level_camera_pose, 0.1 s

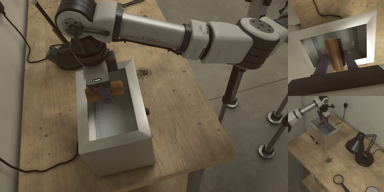R -147 475 374, 0 100 0, -20 0 98, 46. Camera 1598, -9 80 59, 99 11 0
R463619344500600500480500598046

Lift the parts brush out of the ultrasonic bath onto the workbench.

R464619344501600500480500598036
